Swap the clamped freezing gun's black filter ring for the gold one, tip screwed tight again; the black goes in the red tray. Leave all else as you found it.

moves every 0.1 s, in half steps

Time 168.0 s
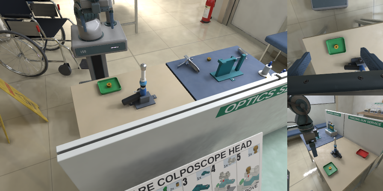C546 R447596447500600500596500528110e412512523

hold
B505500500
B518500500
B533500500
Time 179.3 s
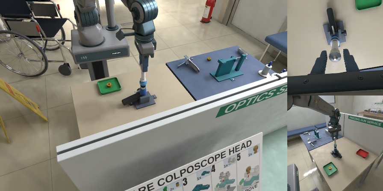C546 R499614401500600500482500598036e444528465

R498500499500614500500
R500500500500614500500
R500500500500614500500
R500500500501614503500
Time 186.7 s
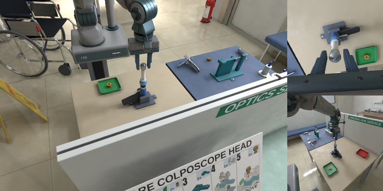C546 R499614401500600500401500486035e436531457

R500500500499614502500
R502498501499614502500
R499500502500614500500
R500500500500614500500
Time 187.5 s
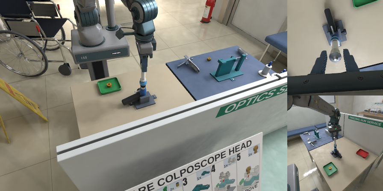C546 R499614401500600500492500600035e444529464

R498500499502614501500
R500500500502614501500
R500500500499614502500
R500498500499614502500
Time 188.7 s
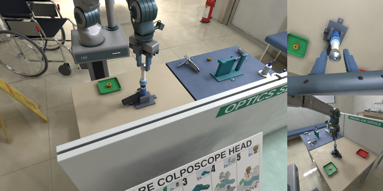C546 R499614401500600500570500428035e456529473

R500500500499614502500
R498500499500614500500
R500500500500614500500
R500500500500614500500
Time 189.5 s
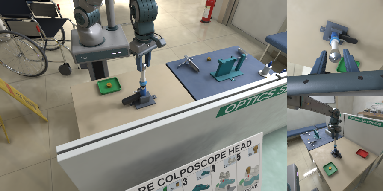C546 R499614401500600500424500435035e466532479

R500500500500568500500
hold
R498498499500504500500
R498498499500500500465
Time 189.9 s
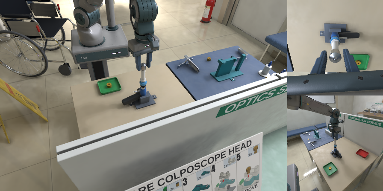C546 R499614401500600500413500452033e468533480

hold
hold
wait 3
R500500500500454500500
R500500500500410500500
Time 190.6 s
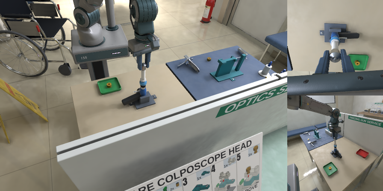C546 R499614401500600500418500442024e467532479

R500500500500388500500
R500500500500386500500
R500500500501386498500
R500500500501386498500
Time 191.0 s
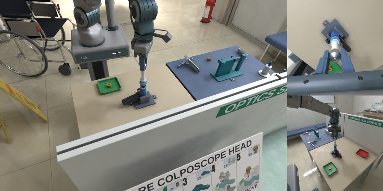C546 R499614401500600500485500401024e461530477

R500500500500386500500
R500500500502386501500
R500500500503386499500
R500500500503386499500
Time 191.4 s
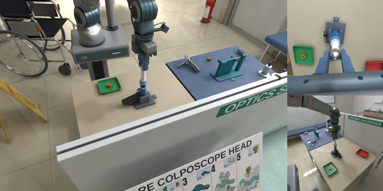C546 R499614401500600500562500421024e457529474

R500500500502386501500
R500500500500386500500
R500500500500386500500
R500500500500386500500
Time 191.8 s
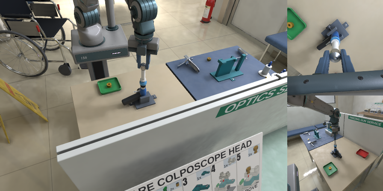C546 R499614401500600500600500491024e452528471

R500500500502386501500
R500500500502386501500
R501500498501386498500
R501500498501386498500e487500490
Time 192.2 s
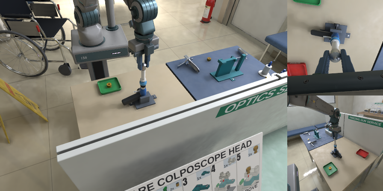C546 R499614401500600500575500566024e448528468

R500500500501386498500
R500500500501384498500
R500500500501384498500
R500500500501386498500
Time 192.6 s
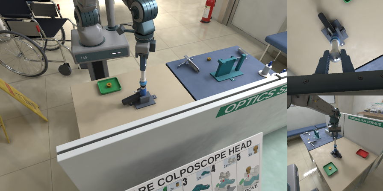C546 R499614401500600500502500600024e445528465

R500500500501386498500
R500500500501386498500
R500500500500386500500
R500500500500386500500
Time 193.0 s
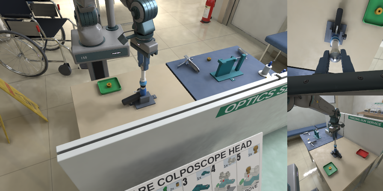C546 R499614401500600499429500570024e441529462

R500500500501386498500
R500500500501386498500
R500500500500386500500
R500500500500386500500
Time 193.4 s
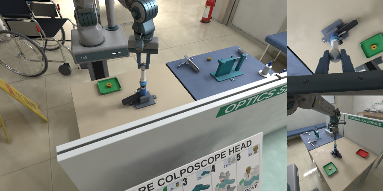C546 R499614401500600500400500497024e437530459

R500500500501386498500
R500498500501394498500
R500498500501432498500
R500498500501472498500
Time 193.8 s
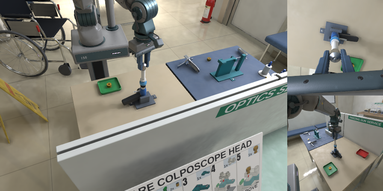C546 R499614401500600500425500434024e434532455

hold
hold
R500498500500500500512
hold
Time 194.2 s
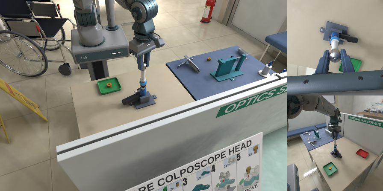C546 R499614401500600499427499432025e434532455

hold
hold
R500502500501508498500
R500502500501546498500
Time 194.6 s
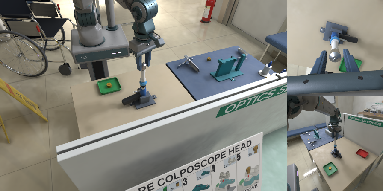C546 R499614401500600500426500433036e434532455

R500500500502588501500
R500500500501610503500
R500500500499612502500
R500500500499614502500
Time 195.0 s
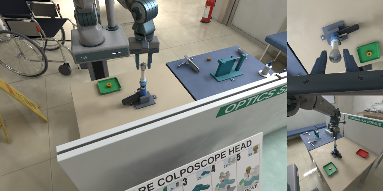C546 R499614401500600500400500496036e437530458

R499500502500614500500
R500500500500614500500
R500498500499614502500
R500498500499614502500
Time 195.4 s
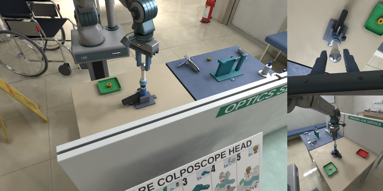C546 R499614401500600500429500570036e441529462

R500500500500614500500
R498502499500614500500
R498500499500614500500
R500500500499614502500
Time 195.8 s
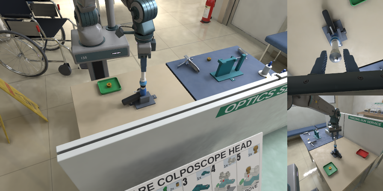C546 R499614401500600500502500600036e445528465

R500500500500614500500
R500500500500614500500
R500500500502614501500
R501500503502614501500
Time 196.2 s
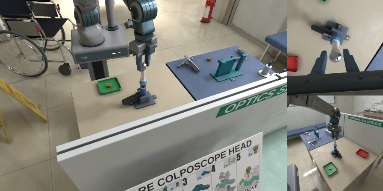C546 R499614401500600500574500567036e449528468

R500500500499614502500
R500500500499614502500e525500518
R500500500500614500500
R500500500500614500500
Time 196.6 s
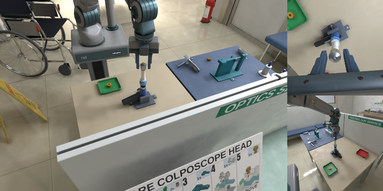C546 R499614401500600500600500492036e453528471

R498500499500614500500
R500500500499614502500
R500500500499612502500
R500500500500612500500
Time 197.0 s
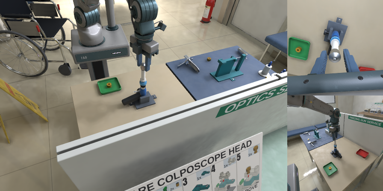C546 R499614401500600500562500422036e457529474

R499500502500614500500
R499500502500614500500
R500500500499614502500
R498500499499614502500
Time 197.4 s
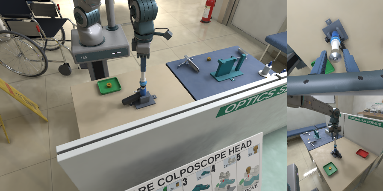C546 R499614401500600500486500401036e461530476

R500500500499614502500
R500500500498614499500
R500498500498606499500
R500500500500568500500
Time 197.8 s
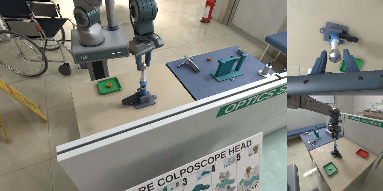C546 R499614401501600500419500441036e466532479

R500500500500528500500
hold
R498498499500500500465
R500500500
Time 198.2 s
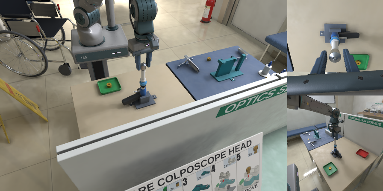C546 R499614401500600500413500451030e467532480

hold
hold
hold
hold
R500500500500454500500
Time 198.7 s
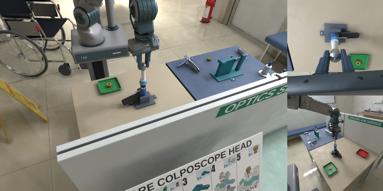C546 R499614401500600500414500449023e467532480

R500500500500408500500
R500498500500388500500
R500498500500386500500
R500496500500386500500
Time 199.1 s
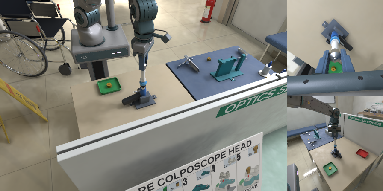C546 R499614401500600500476500403023e462530477

R500496500500386500500
R500494500500386500500
R500494500502386501500
R500494500503386499500e485498489
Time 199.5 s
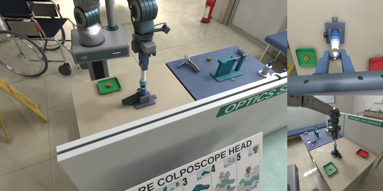C546 R499614401500600500554500416023e457529474

R500494500501386498500
R500494500500386500500
R500494500500386500500
R500494500500386500500
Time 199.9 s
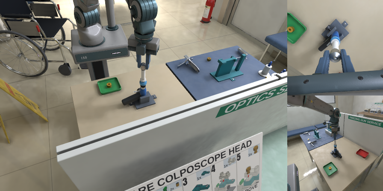C546 R499613401500600500598500481023e454528472

R500494500500386500500
R500494500500386500500
R500494500500386500500
R500492500500384500500
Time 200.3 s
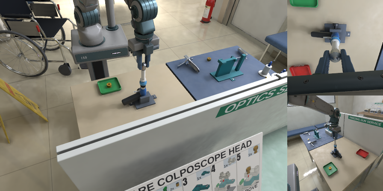C546 R499613401500600500581500559023e450528469

R500492500501384498500
R500492500501386498500
R500492500500386500500
R500492500500386500500
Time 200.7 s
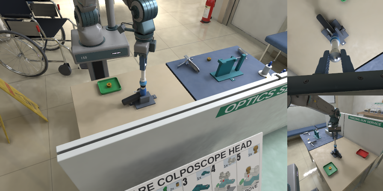C546 R499613401500600499512501599023e446528466

R500492500501386498500
R500492500501386498500
R500492500501386498500
R500492500500386500500
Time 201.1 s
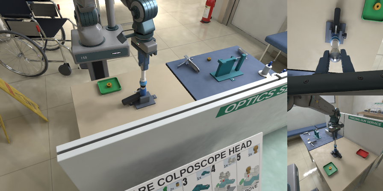C546 R499613401500600500436500577023e442528463

R500492500500386500500
R500492500501386498500
R500492500501386498500
R500492500500386500500e486506487
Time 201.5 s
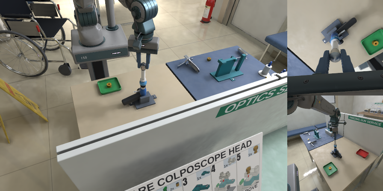C546 R499613401500600500400500506023e438530460

R500492500500386500500e486506487
R500500500500386500500e483508483
R500502500503394499500
R500502500501432498500
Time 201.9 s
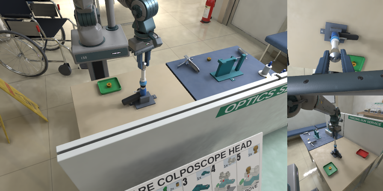C546 R499612401500600500424500435023e435531456

R500500500500472500500
hold
hold
R500480500
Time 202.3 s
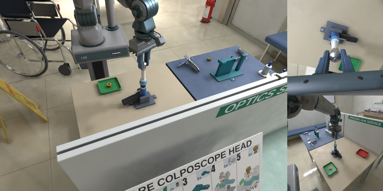C546 R499612401500600500427500431023e434531456

R504464502
R529476505500506500500
R554510508500512500500
R568548510500524500500
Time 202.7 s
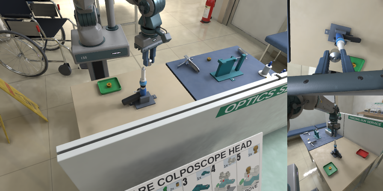C546 R506610402500600500423500436023e437532455

R566570511500534500500
R557580509500540500500
R554582508500540500500
R549582508498540499500
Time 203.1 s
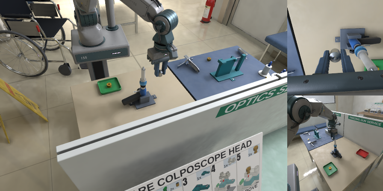C546 R518627404500600500408500460023e448540451

R547582509498540499500
R545590508500540500500
R543598507500536500500
R531606505500526500500
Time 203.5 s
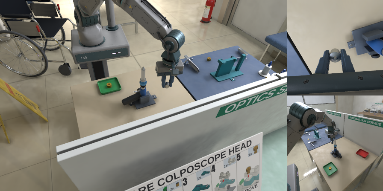C546 R528646405500600500401500485023e459550448

R518604504498516499500
R506586501
R502562501
R499536502500500500500
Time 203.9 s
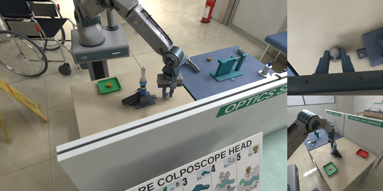C546 R529663406500600500400500490023e464558444

R499518502500500500521
hold
hold
hold
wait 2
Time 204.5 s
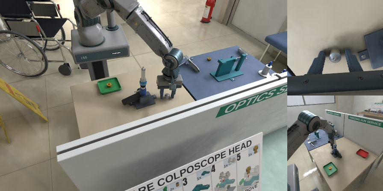C546 R529664406500600500400500490044e465559444

R500474500
R500446500
R501416498
R498402499
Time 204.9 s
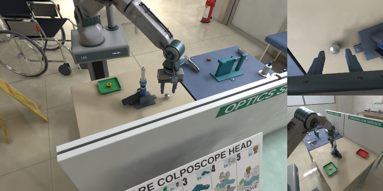C546 R529652406500600500400500490044e463555446

R499396497
R492398494
R471412477
R447430462
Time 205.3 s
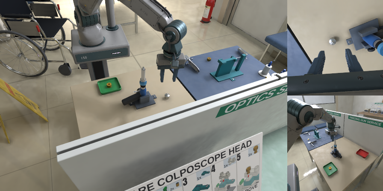C546 R525632403500600500400500490044e457546450

R429450449
R423464444e458480496
R417472441
R418474448
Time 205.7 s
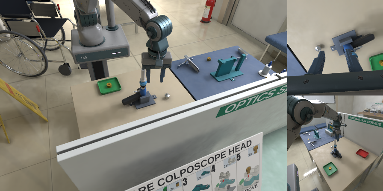C546 R509625391500600500400500490044e448542449

R428484493
R445492538
R469498563500500500500
R485504555
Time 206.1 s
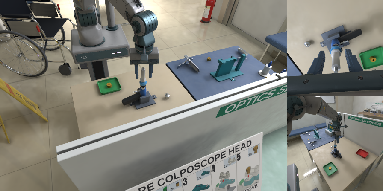C546 R499623398500600500400500490044e440534454

R495506533
hold
hold
R500500500500500500460
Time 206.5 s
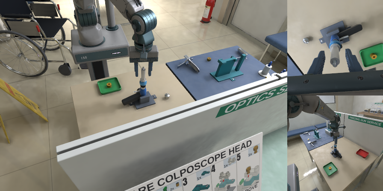C546 R499624401500600500400500490044e439532456

R500500500500500500460
R500500500500500500464
hold
hold
hold
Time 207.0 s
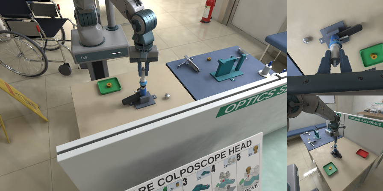C546 R499624401500600500400500490017e439532456

R500476500
R500450500
R500426500
R500418500
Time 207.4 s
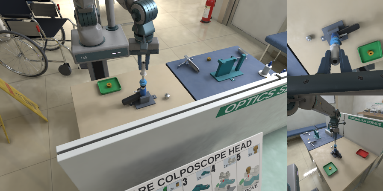C546 R499613401500600500400500490017e438530459

R500422500
R500436500
R500464500
hold
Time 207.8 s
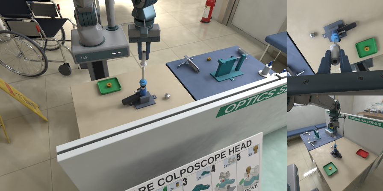C546 R499602401500600500400500490017e437528461

hold
R498500499
hold
hold
R524504515
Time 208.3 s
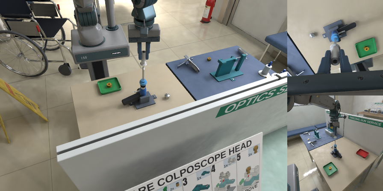C546 R499602401500600500400500490017e437528461

R548514534
R567536547
R568558547
R562578542
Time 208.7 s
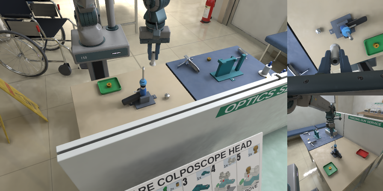C546 R510609409500600500400500490017e443530461

R553588538
R547594535
R546594535
R541598530
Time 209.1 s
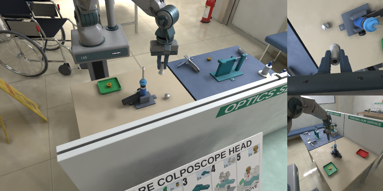C546 R521628417500600500400500490017e451536458

R535602525
R524602516
R513600510
R505582504
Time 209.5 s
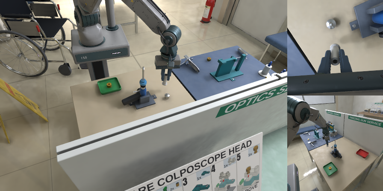C546 R527649420500600500400500490017e459545453

R501558503
R500532500
R498516499500500500527
hold
